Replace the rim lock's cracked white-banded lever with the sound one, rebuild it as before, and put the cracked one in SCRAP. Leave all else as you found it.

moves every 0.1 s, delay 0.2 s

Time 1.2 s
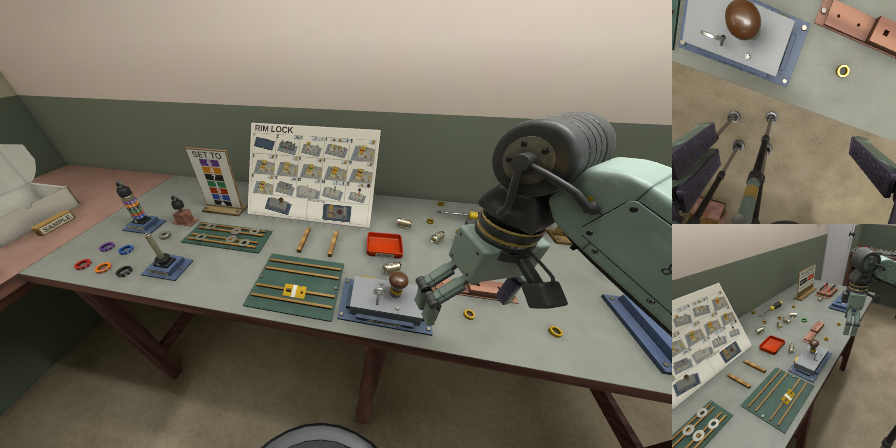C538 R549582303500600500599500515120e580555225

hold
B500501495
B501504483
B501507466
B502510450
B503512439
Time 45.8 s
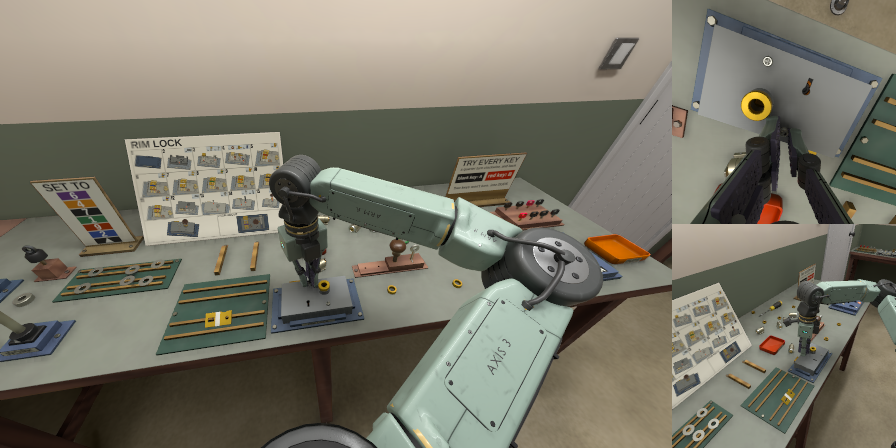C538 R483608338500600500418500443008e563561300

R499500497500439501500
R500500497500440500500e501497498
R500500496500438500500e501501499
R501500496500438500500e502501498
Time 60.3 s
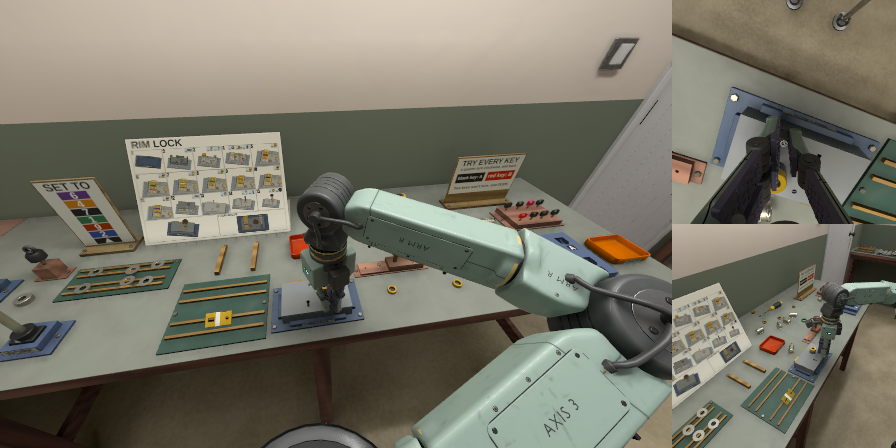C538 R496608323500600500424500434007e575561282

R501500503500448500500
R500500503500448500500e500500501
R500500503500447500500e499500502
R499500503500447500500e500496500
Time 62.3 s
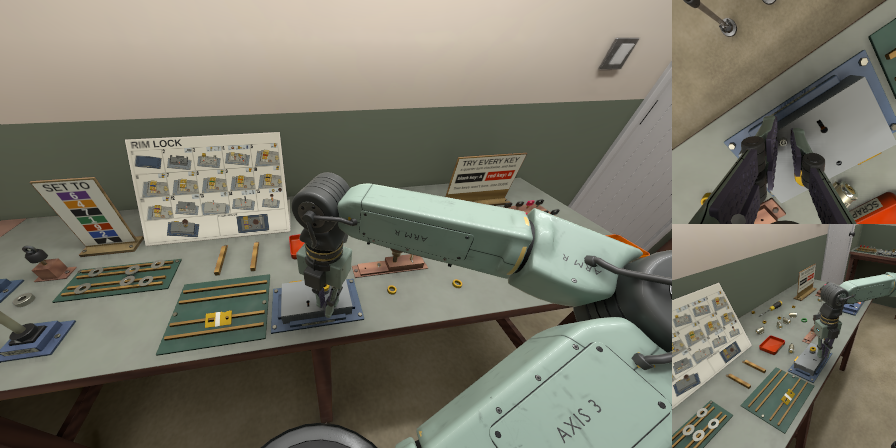C538 R494608323500600500415500553014e573549278

R499500502500551500493
R500500500500507500500e500504502
R501500498500464500500
R501500498500443500500
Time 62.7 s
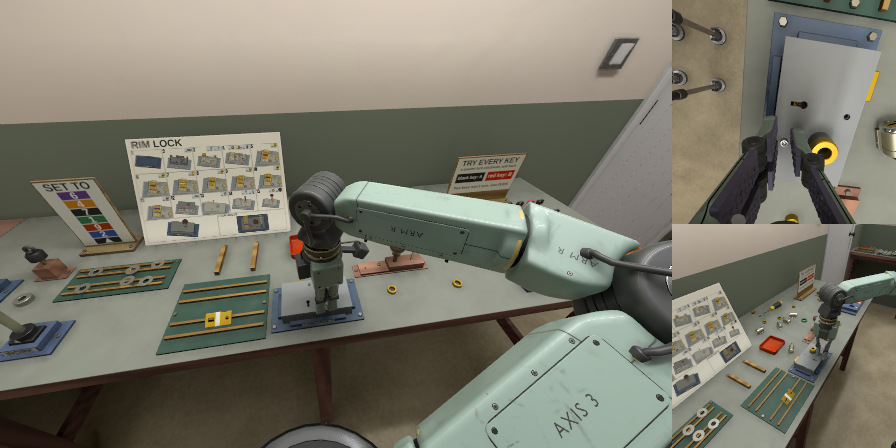C538 R493608324500600500474500596011e572546279

R502500498500439500500
R503500498500438500500
R503500499500438500500e503516503
R503500500500438500500
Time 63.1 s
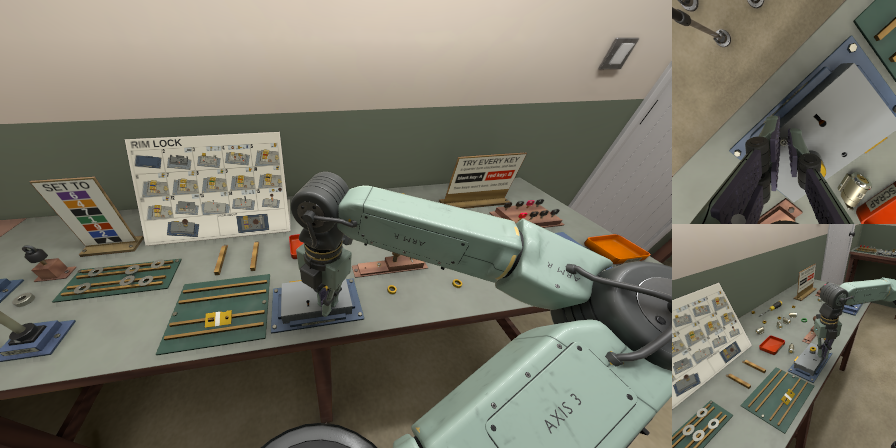C538 R494608323500600500413500549008e574556282

R503500500500438500500e502504498
R503500501500439500500e500500498
R503500502500440500500e501496496
R503500502500438500500e500498498
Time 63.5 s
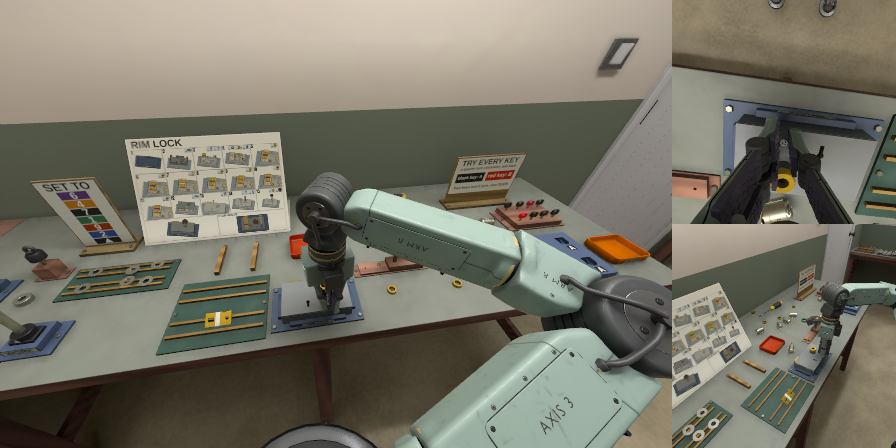C538 R495608323500600500412500453008e575562283

R502500503500439499500e500501501
R501500503500438499500e499497501
R501500504500438500500e499499501
R500500504500438500500e500497500
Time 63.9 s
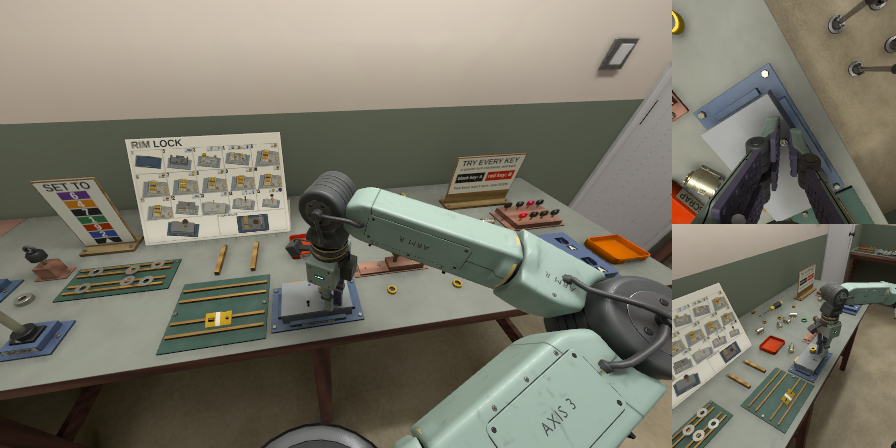C538 R496608324500600500471500404008e575562282

R500500503500449500506e499501502
R500500501500492500500
R501500498500537500500
R502500496501558500500
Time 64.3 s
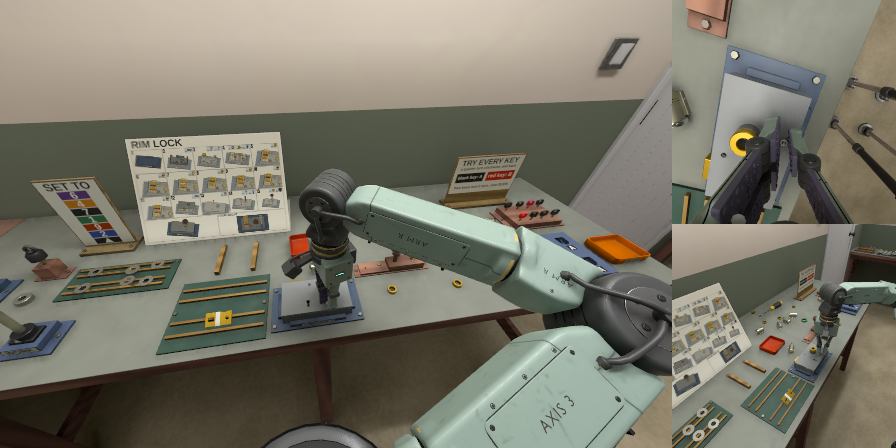C538 R496608325500600499544500410009e575561283

R501500496501562500500
R499500496500561500500
R498500497500561500500e496483494
R497500498500561500500e498491498
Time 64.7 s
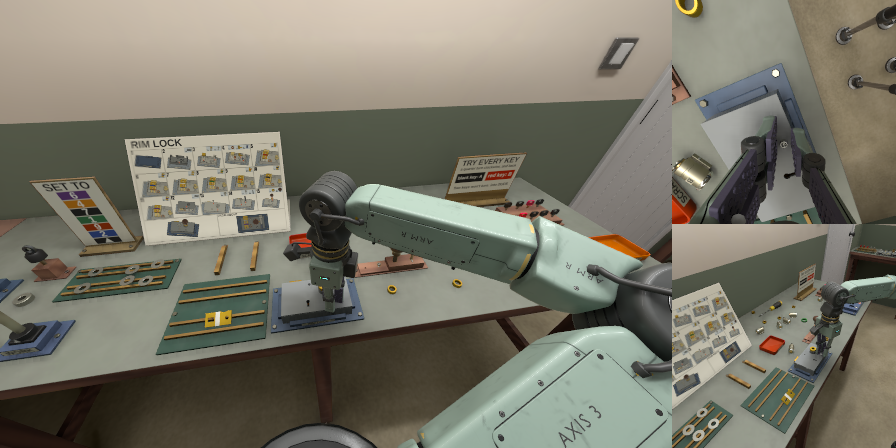C538 R496608323500600500456500410014e574549277

R496500499500563501500e499497501
R496500499500562501500e500502503
R497500499500561500500e500504504
R497500500500562500500e498501504
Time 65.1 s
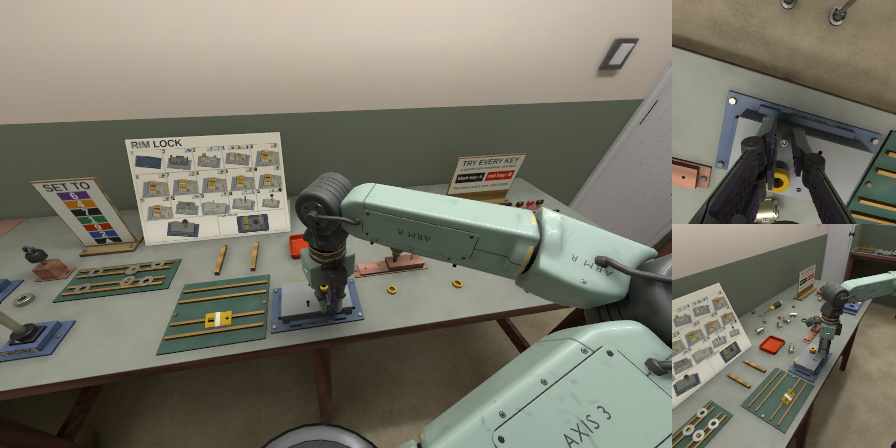C538 R495608323500600500403500478014e573547277

R497500501500562500500e499503505
R497500502500562500500e500509508
R497500502500561500500e498501505
R498500503500561500500e498498503
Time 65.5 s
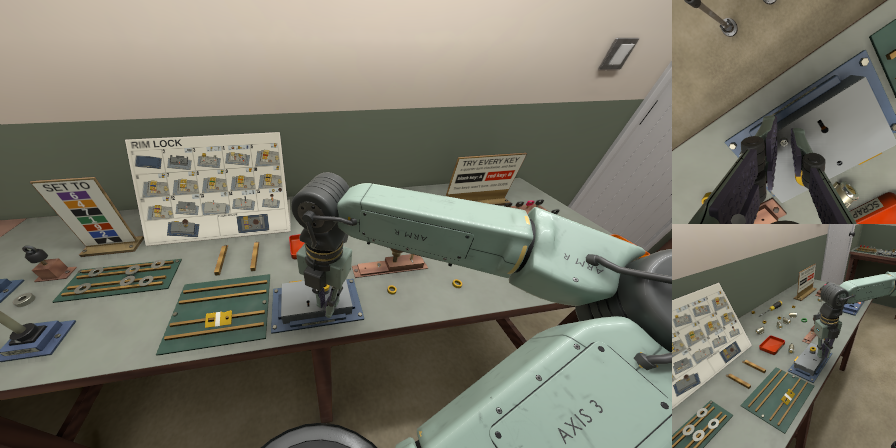C538 R494608323500600500422500562014e573549279

R499500502500550500493e498496501
R500500500500507500500
R501500498500464500500
R501500497500442500500
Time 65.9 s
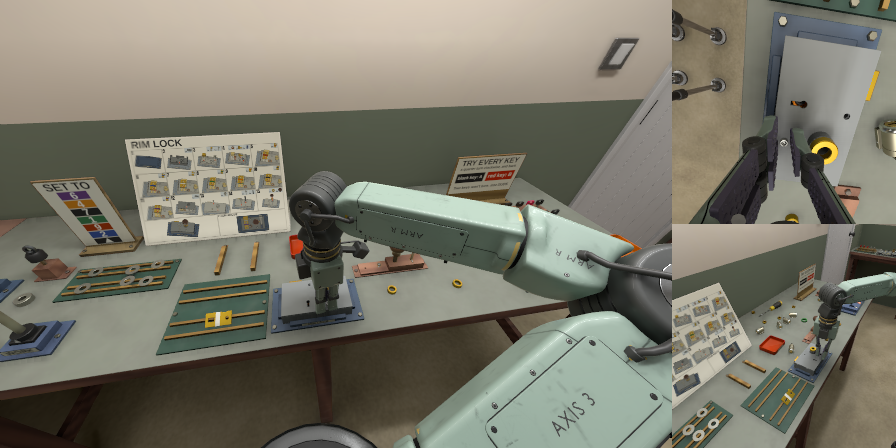C538 R493608324500600500474500597010e572548280

R502500498500438500500e505533511
R503500498500438500497e504529508
R503500499500438500500e503513501
R503500500500439500500e502502497
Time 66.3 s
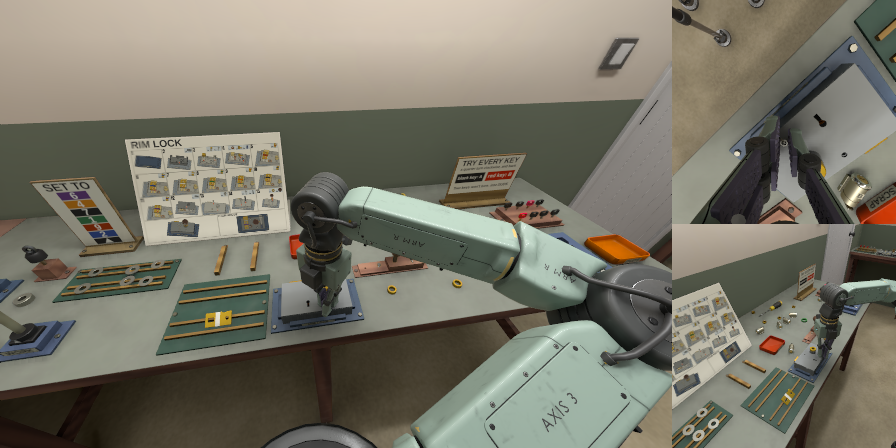C538 R494608323500600500407500538008e575561283

R503500500500438500500e501502498
R503500501500439500500e500502499
R503500502500438500500e501501498
R503500502500440500500e500496497
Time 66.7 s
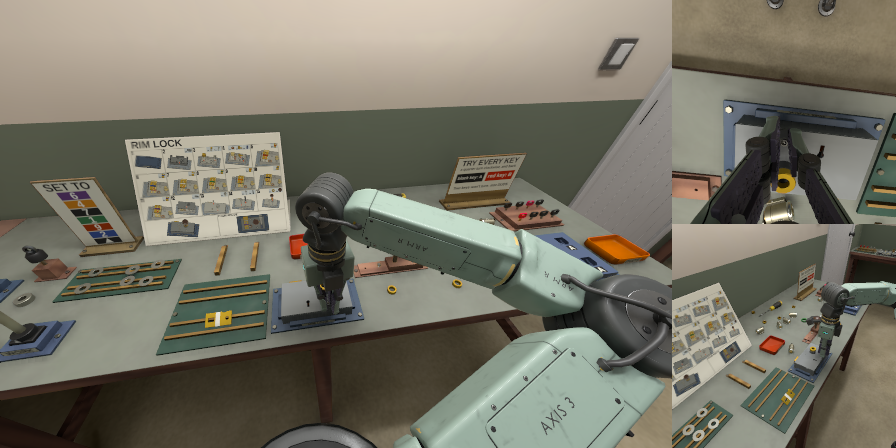C538 R495608323500600500408500462008e575562283

R502500503500438500500e500496498
R501500503500439499500e500499501
R501500504500438499500e499501503
R500500504500439500500e499502503
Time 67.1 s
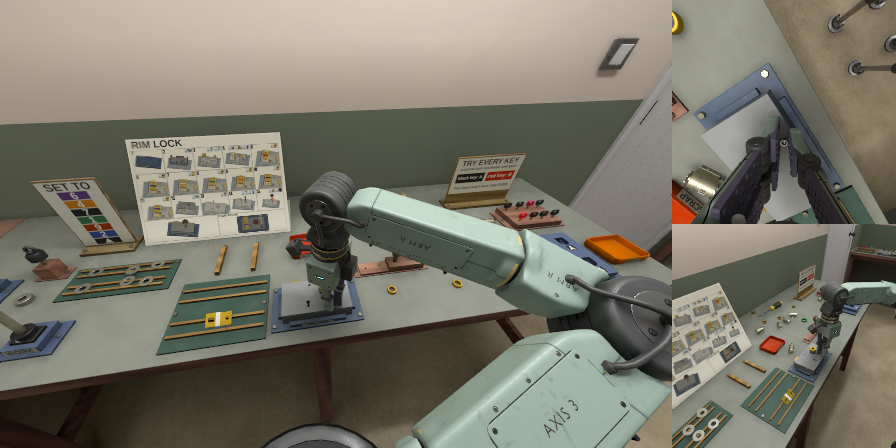C538 R496608324499600500471500404008e576561282

R499500503500444500500e500501502
R499500502500466500500
R500500501
R500500500501498500500
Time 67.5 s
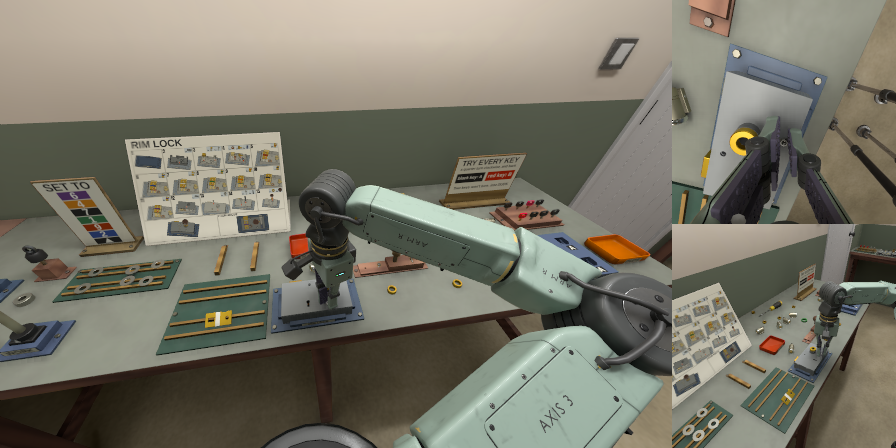C538 R496608325500600500550500414008e575562283

hold
R500500500500500500500
R501500500500506500506
R501500499500527500500e500484492
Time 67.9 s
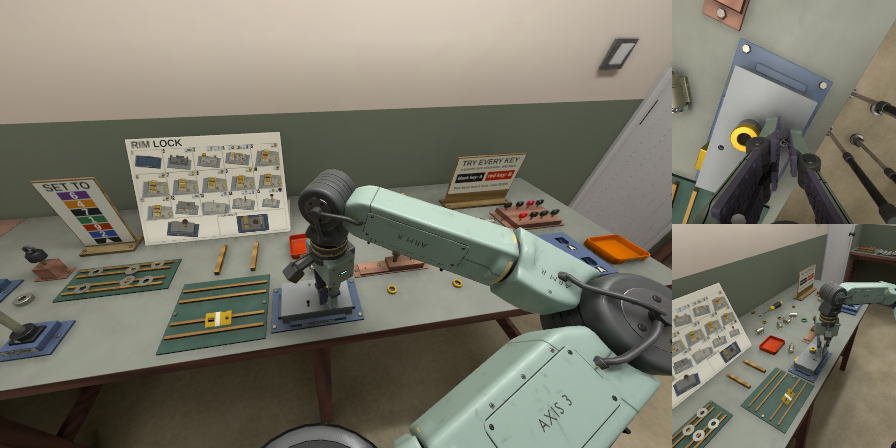C538 R496608325500600500554500416008e575562283

R501500498500549500500
R502500496500559500500
R501500496500561500500
R500499496500562501500e496475486
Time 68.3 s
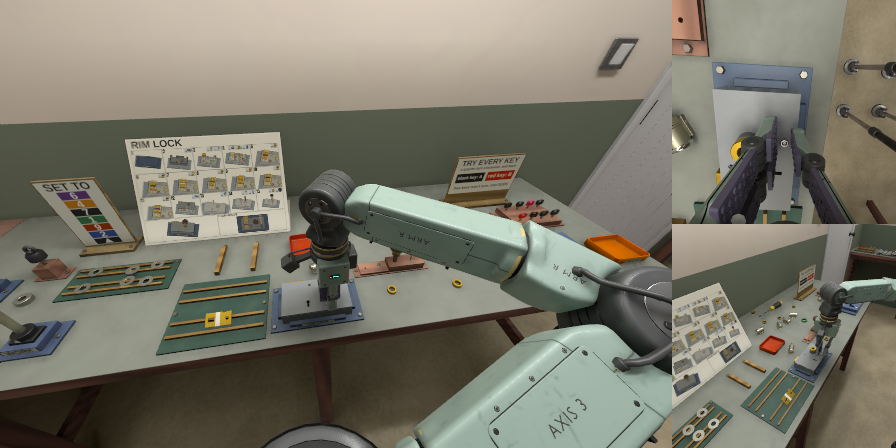C538 R497608324500600500499500400014e575553279

R497499497500562501500e497486493
R497500498500562500500e499500502
R496501499500560500500e499503505
R496500499500561500500e499500503
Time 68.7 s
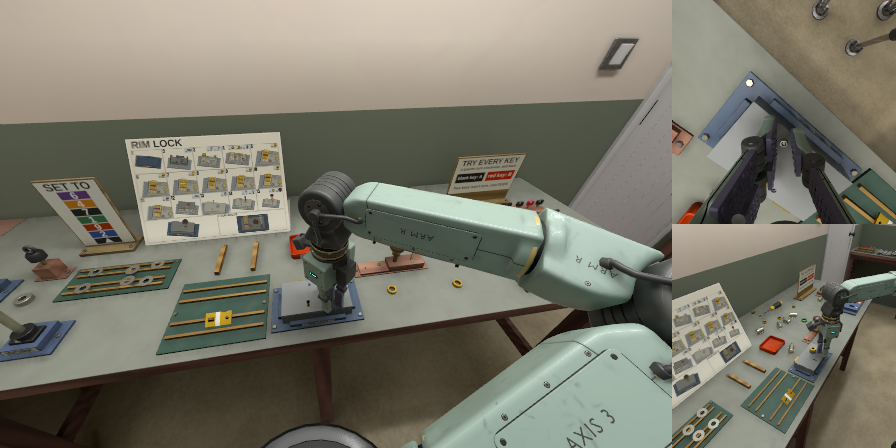C538 R496608323500600500428500430014e573547276

R497500499500561500500e500503504
R497500500500561500500e500505505
R497500501500561500500e499501504
R497500502500562500500e498501505
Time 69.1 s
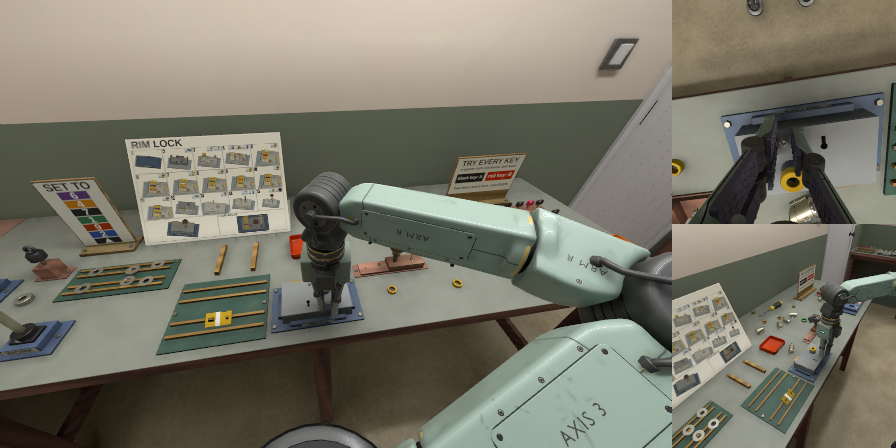C538 R495608322500600500401500512014e573548277

R497500502500561500500e499504506
R498500503500561500500e498499503
R499500503500550500493
R500500500500508500500
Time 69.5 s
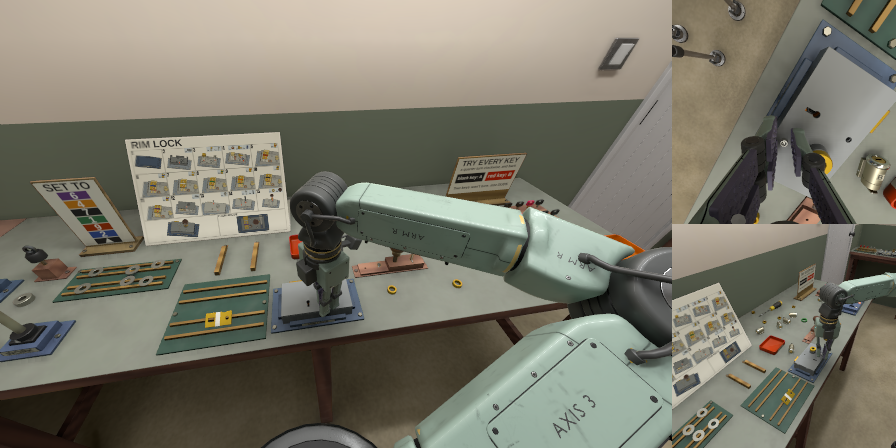C538 R493608323500600500446500584014e573549280

R501500498500464500500
R502500498500442500500e508532510
R502500498500438500500
R503500498500439500497
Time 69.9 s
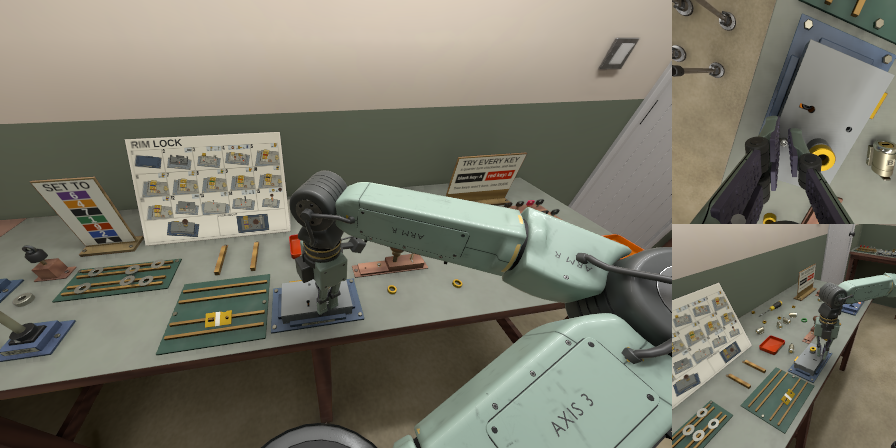C538 R494608323500600500433500574008e573553281

R503500499500439500500e503517503
R503500500500438500500e502511501
R503500500500439500500e502501497
R503500501500438500500e502501497
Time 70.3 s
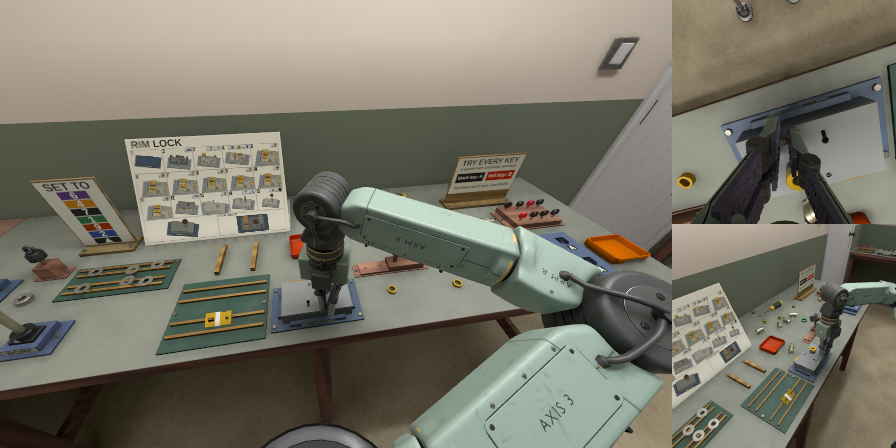C538 R495607322500600500400500506008e575561283

R503500502500438500500e501498497
R502500503500438500500e501498498
R502500503500440500500e500501500
R501500503500438500500e500498499
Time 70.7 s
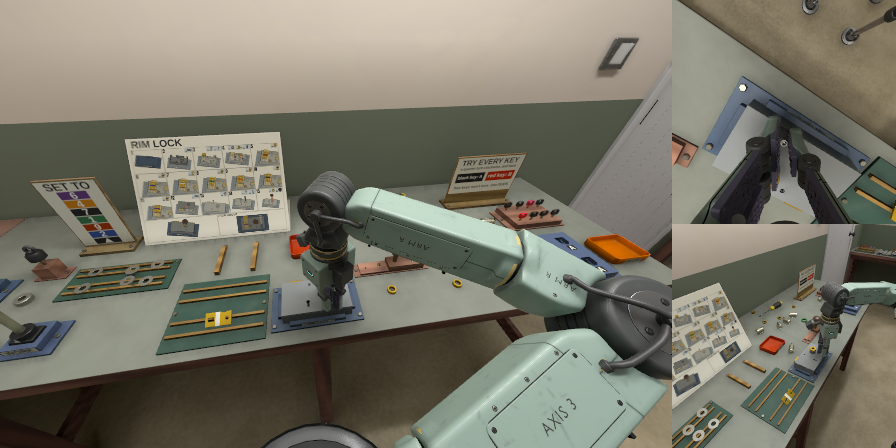C538 R496608323500600500441500419007e575561282

R500500503500439500500e499501502
R499500504500438500500e499498502
R499500503500450500506e499499502
R500500500500493500500
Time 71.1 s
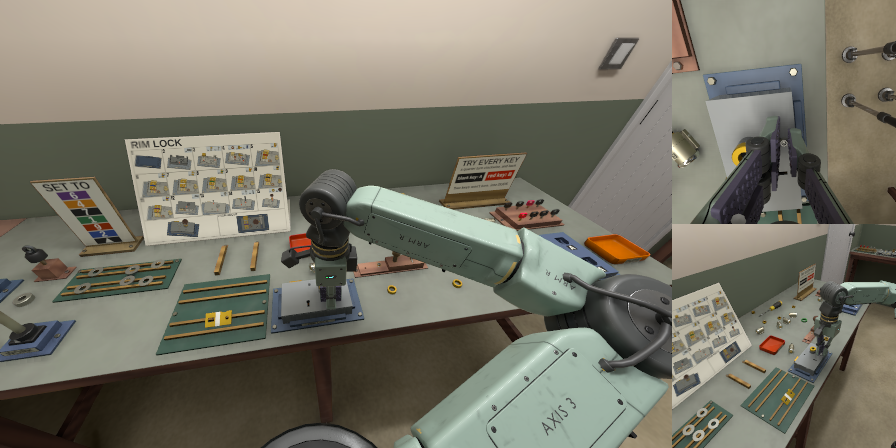C538 R496608325500600500526500404007e575561283

R501500498500536500500
R502500496500557500500
R501500496500562500500
R499500496500561500500
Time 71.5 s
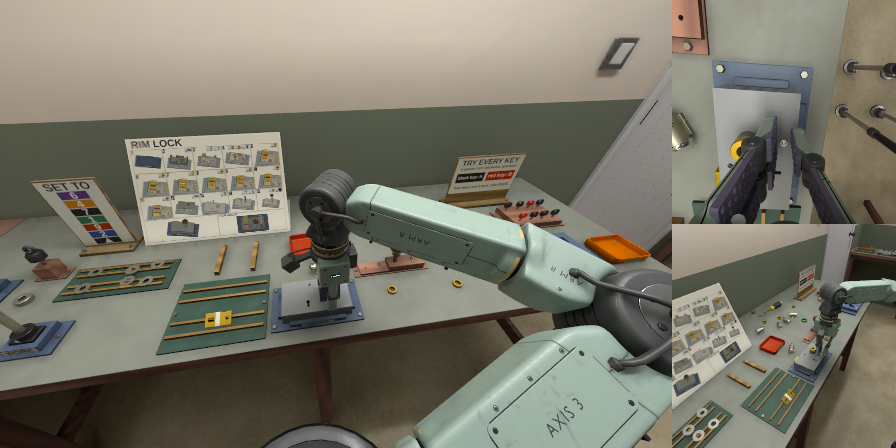C538 R497608324500600500509500400014e575558281

R498500497500561500500e497484493
R497500498500561500500e499497500
R497500499500561500500e500501502
R496500499500562500500e499502504
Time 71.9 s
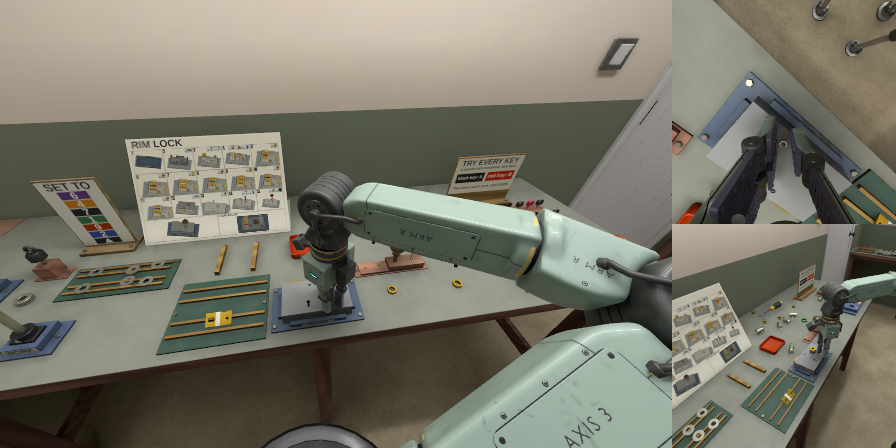C538 R496608323500600500422500438014e573547276

R496500499500562500500e499500503
R497500501500561500500e498497502
R497500501500562500500e499501504
R497500502500561500500e500509508
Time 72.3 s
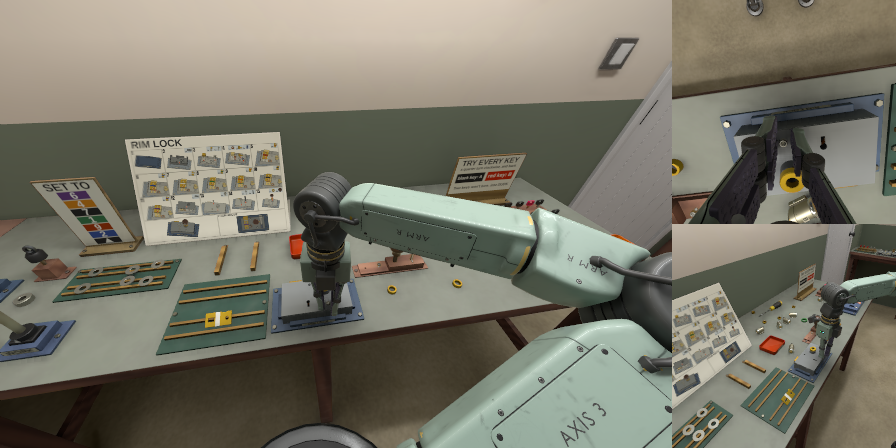C538 R494608323500600500403500523014e573547277

R497500502500560500500e499502505
R498500503500561500500e498499503
R499500502500551500493e498496501
R500500500500507500500
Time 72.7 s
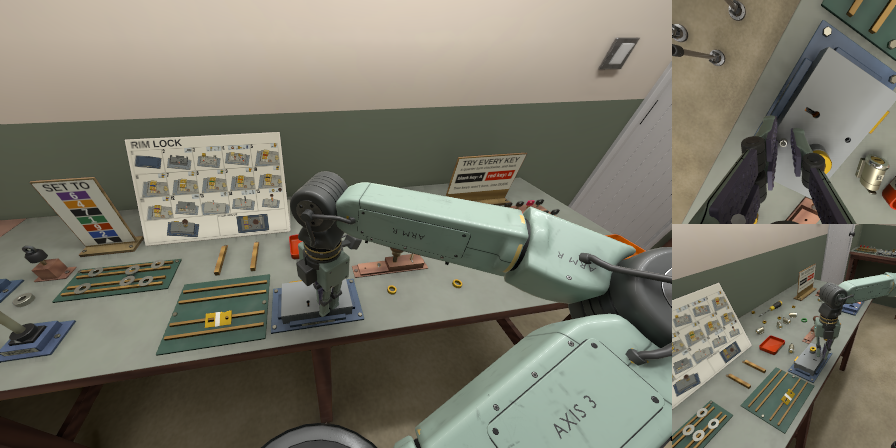C538 R493608323500600500446500584014e573549279

R501500498500463500500
R501500498500443500500
R502500498500440500500e505532510
R503500498500438500497e504529508
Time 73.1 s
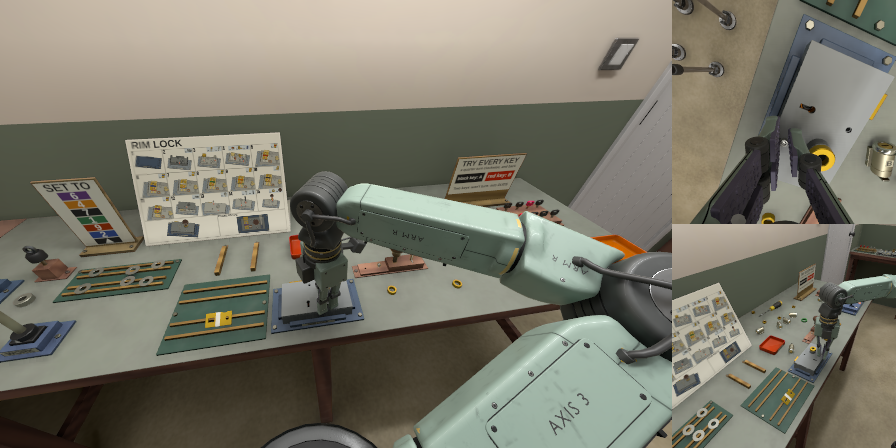C538 R494608323500600500434500575008e574554282

R503500499500437500500e503514502
R503500500500438500500e503507499
R503500501500439500500e502503498
R503500501500440500500e501500497
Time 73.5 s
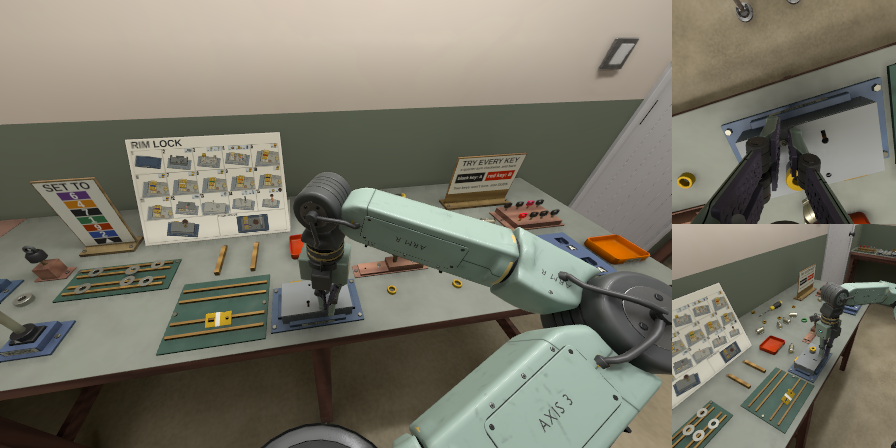C538 R495608322500600500400500505007e575561283

R503500502500440500500e502500497
R502500503500439500500e501496497
R502500503500439500500e500496498
R501500503500439500500e500499500
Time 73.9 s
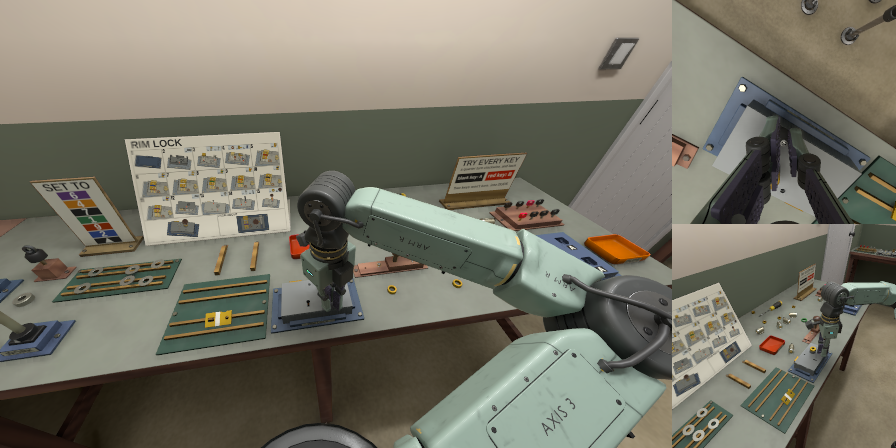C538 R496608323500600500442500419007e575561282

R500500503500438500500e500502502
R499500503500439500500e499501503
R499500503500451500506e499497501
R500500501500492500500
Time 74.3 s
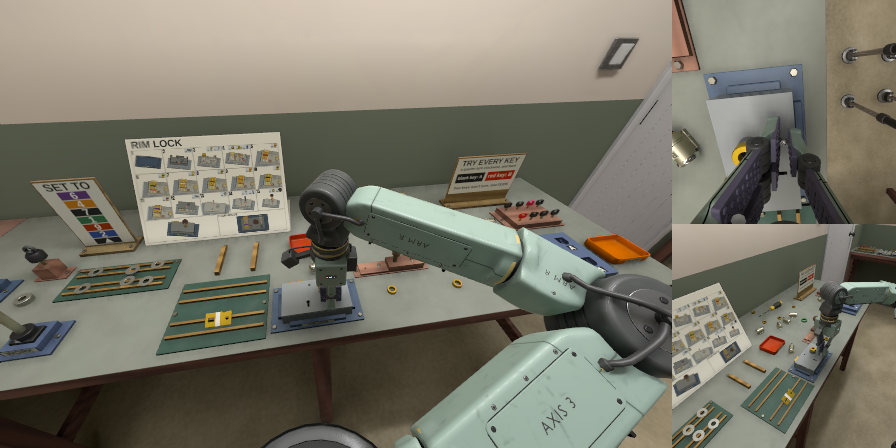C538 R496608324500600500515500401007e575561283

R501500498500536500500e500476487
R502500496500557500500
R501500496501561500500
R499500496501561500500e496476487
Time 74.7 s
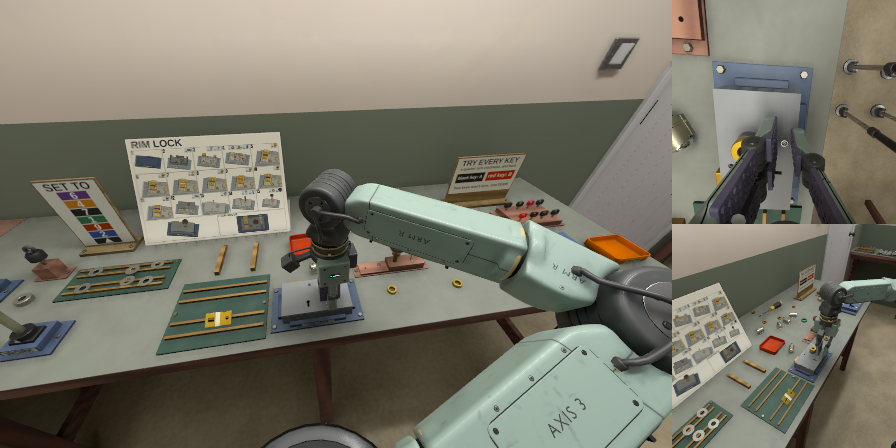C538 R497608324500600500509500400014e575556281

R498500497500561501500e497488494
R497500498500562501500e500501501
R497500499500562500500e500503504
R496500499500562500500e498500504
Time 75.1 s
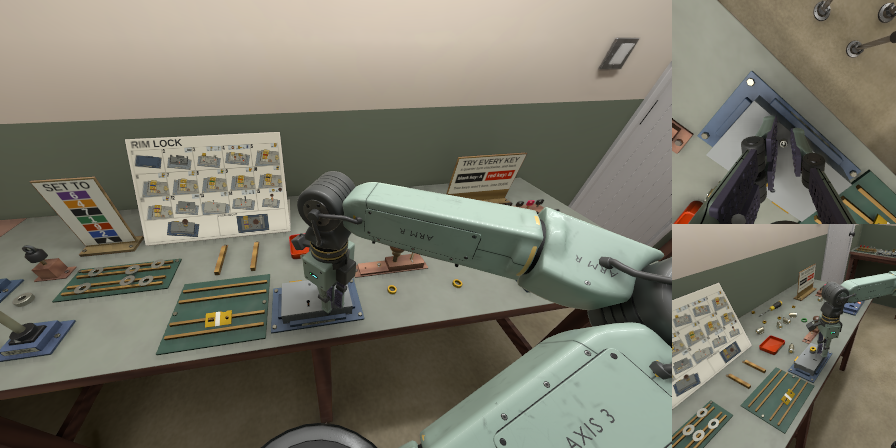C538 R496608323500600500429500429014e573546276

R496500499500562500500e499502504
R496500500500563500500e500505506
R497501501500561500500e499501504
R497500502500561500500e499500504
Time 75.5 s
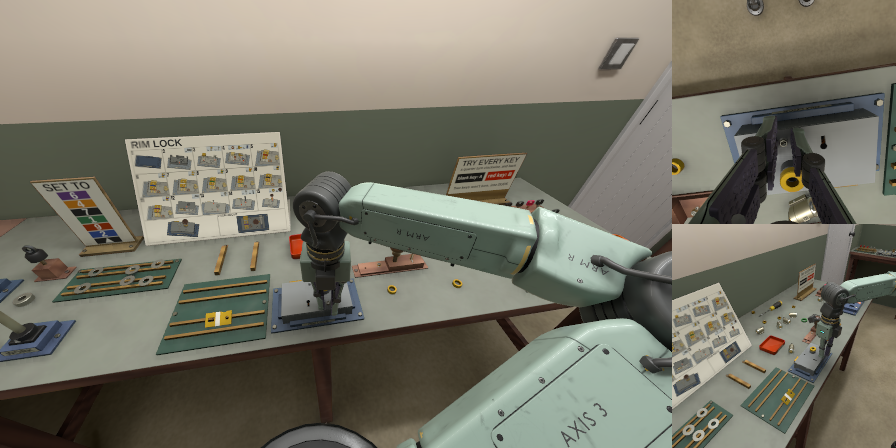C538 R495607322500600500401500511014e573547277

R497500502500563500500e500505506
R498500503500561500500e498499503
R499500503500555500500
R500500502500535500500
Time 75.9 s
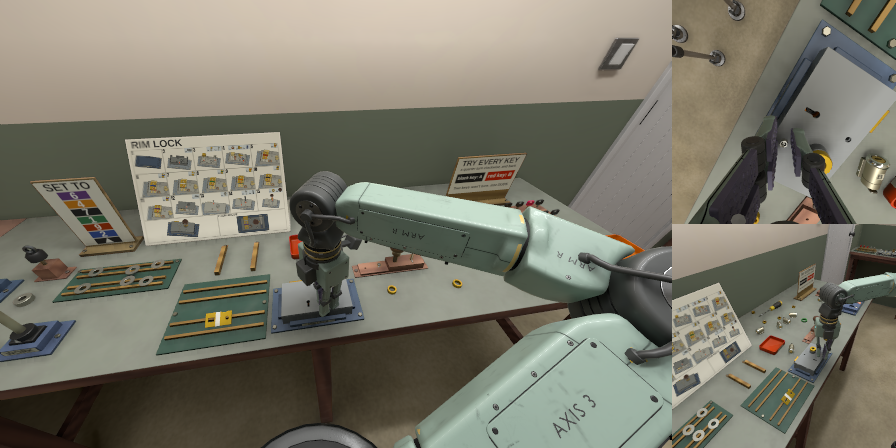C538 R493608323500600500456500590014e572548280

hold
R500500500
hold
R500500499500494500493
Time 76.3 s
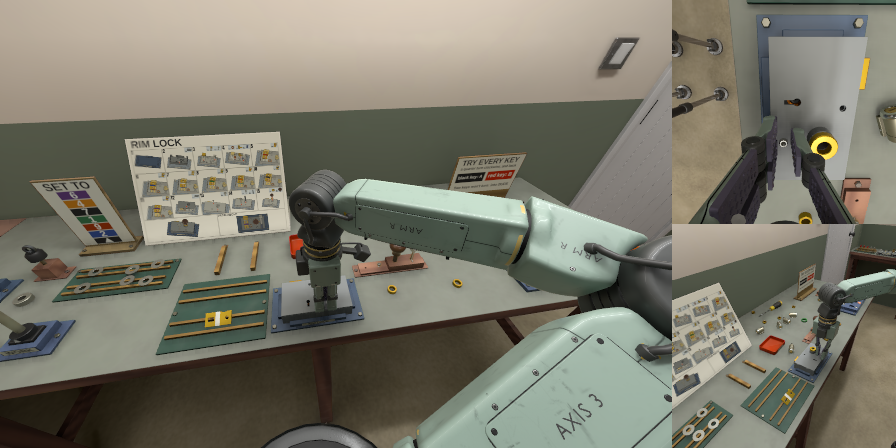C538 R493608324500600500485500599014e571544278

R500500498500473500500
R501500498500451500500e508528510
R502500497500441500500
R502500498500440500500
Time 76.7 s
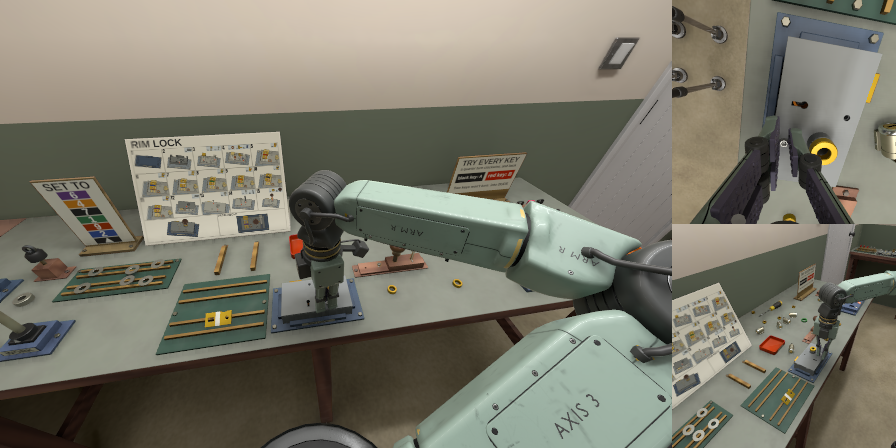C538 R493607323500600500460500592009e572546279

R503500498500439500497
R503500499500438500500e503519504
R503500500500438500500e503512501
R503500501500439500500e502501497
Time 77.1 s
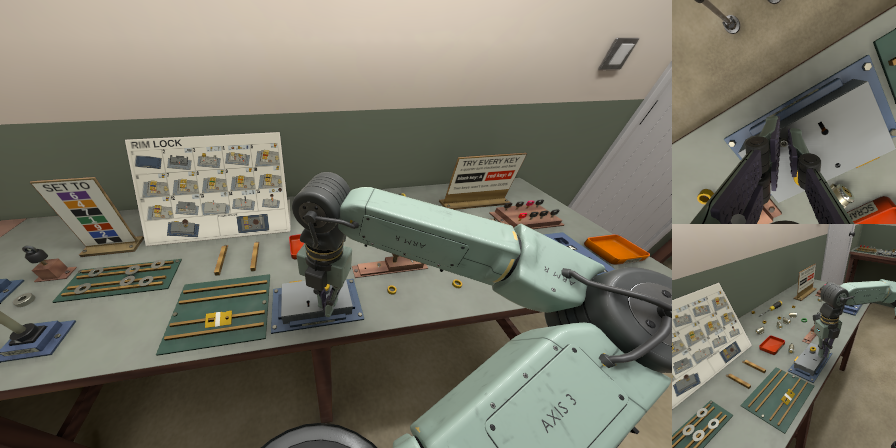C538 R494608322500600500404500527008e575559283

R503500501500439500500e500500498
R503500502500439500500e500499498
R502500503500440500500e501498498
R502500503500438500500e500500500
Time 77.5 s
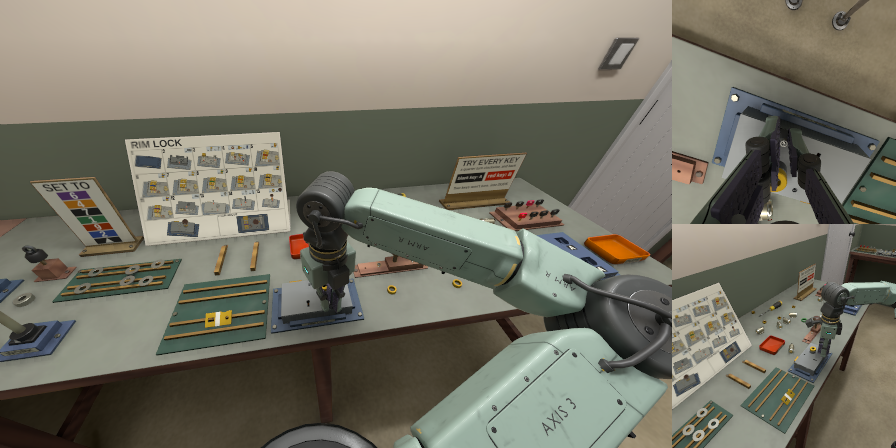C538 R496608323500600500418500443008e575561282

R501500503500439500500e499497500
R500500504500438500500e499500502
R499500503500439500500e499497501
R499500503500449500506
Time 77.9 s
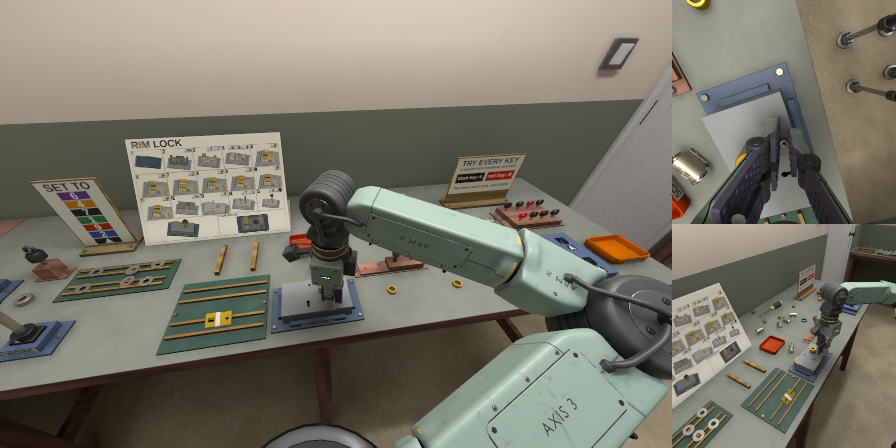C538 R496608324500600500503500400008e575561282

R500500500500493500500
R501500498500536500500e500480489
R502500496500557500500
R501500496501561500500
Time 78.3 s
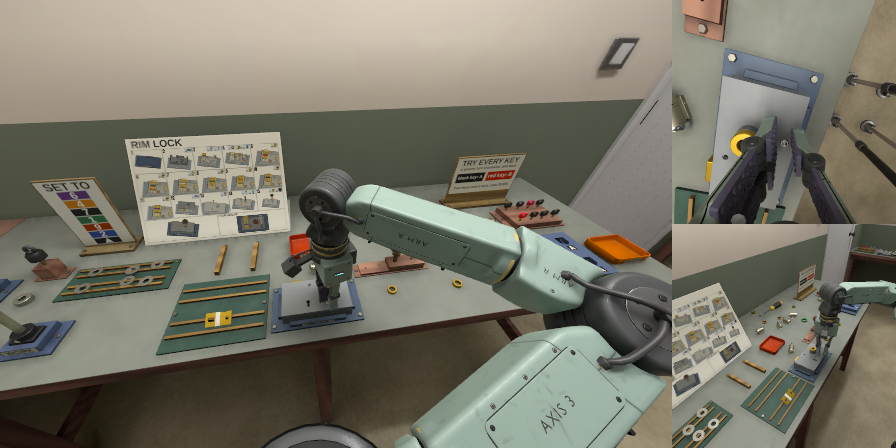C538 R496608324500600499520499402014e575558281

R499500496500561500500
R498500497500562500500e497485494
R497500498500561500500e500500501
R496500499500562500500e500502503
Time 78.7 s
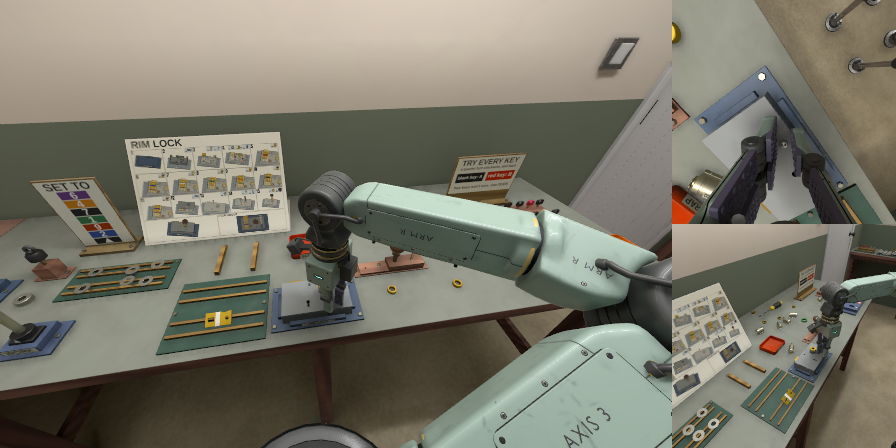C538 R496608323500600500437500422014e573547276

R496500499500561500500e499500503
R496500500500561500500e499499503
R497501501500562500500e499501504
R497500501500561500500e500504505
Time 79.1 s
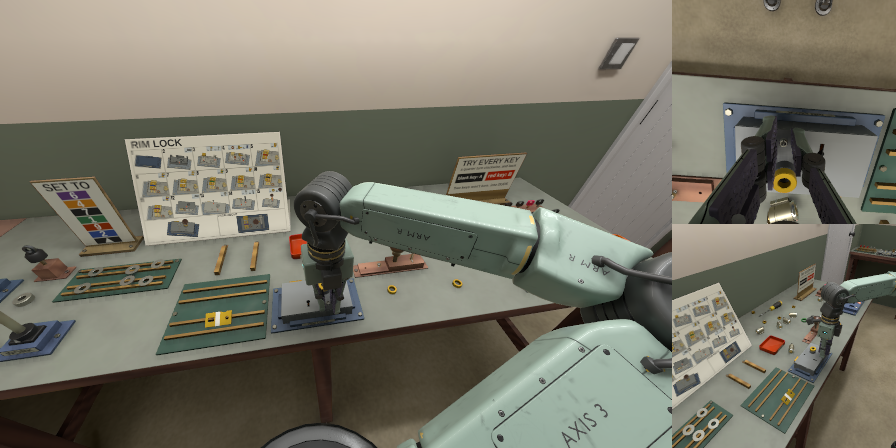C538 R495608322500600500401500489014e573547277

R497500501500560500500e500507506
R497500502500562500500e499505506
R498500503500563500500e499502504
R499500503500551500493
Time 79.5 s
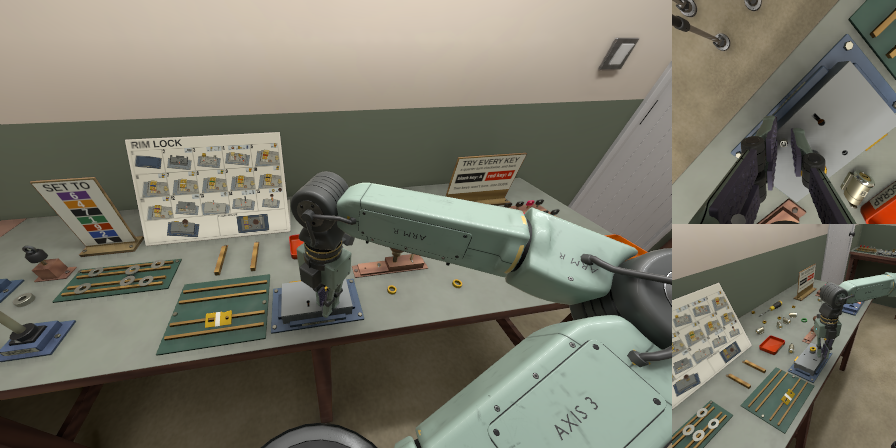C538 R493608323500600500437500578014e573549280

R500500500500506500500
R501500498500463500500
R501500497500442500500e506530510
R502500498500440500500
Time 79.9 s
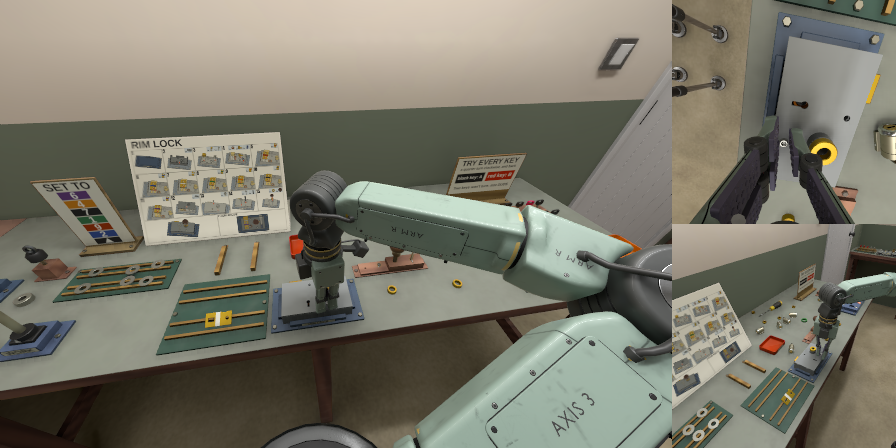C538 R493608323500600500460500592009e572548280

R503500498500438500500
R503500499500438500497e503514502
R503500500500439500500e503507499
R503500501500439500500e503502497
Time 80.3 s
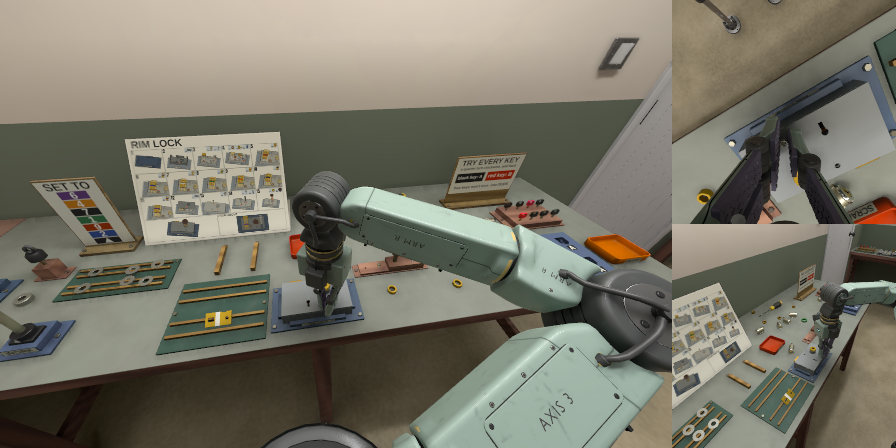C538 R495607322500600500401500516008e575561283

R503500501500439500500e501499497
R503500502500438500500e501498497
R502500503500440500500e501496497
R501500503500439500500e501497498
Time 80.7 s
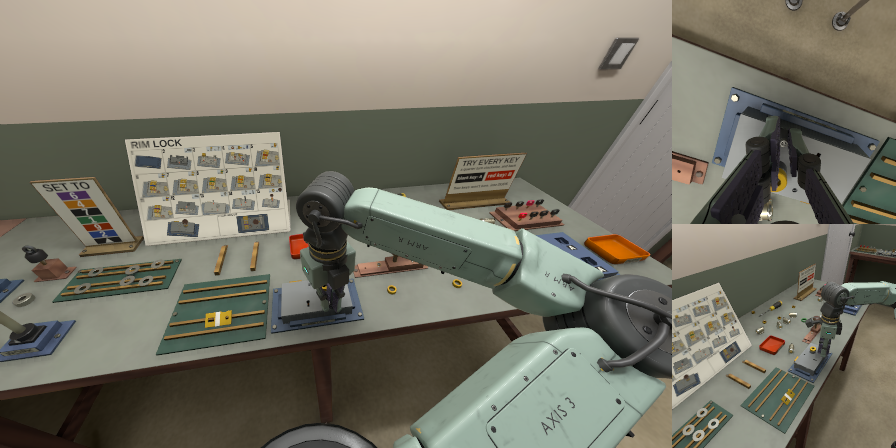C538 R496608323500600500418500442008e575562283

R501500503500438500500e500499500
R500500504500438500500e500502502
R499500504500438500500e499501503
R499500503500450500506e499498501
